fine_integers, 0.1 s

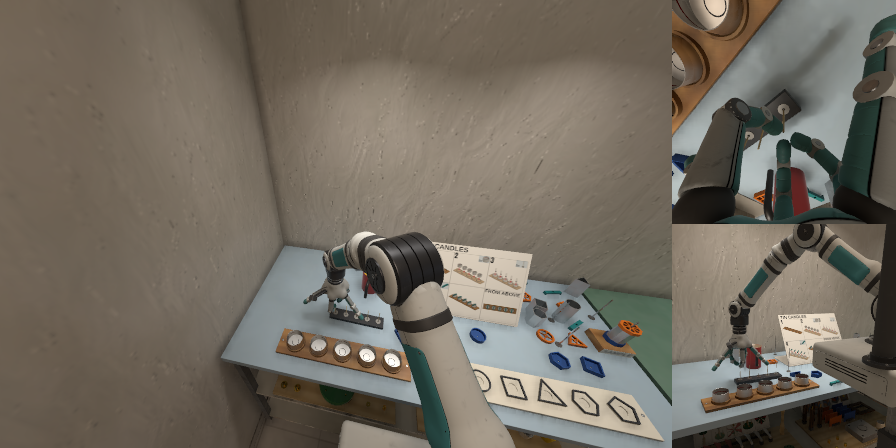R 554 310 918, 0 0 -100, 99 -11 0, 15, tips 0 -16 132, 113 -37 129, 9 13 132, -10 12 133, -113 -36 129. Base. Camera 28 206 1709, 79 15 -59, 19 -98 0
55413,31019,91791,23401,20936,1,1540,0,-1576,13229,11272,-3686,12916,916,1274,13197,-953,1242,13272,-11259,-3638,12949,0,0,0

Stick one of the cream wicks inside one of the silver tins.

55417,31046,90532,23401,20936,-6,1580,0,-1596,13246,11250,-3655,12885,927,1306,13218,-952,1249,13209,-11298,-3641,12925,-1,-8,0
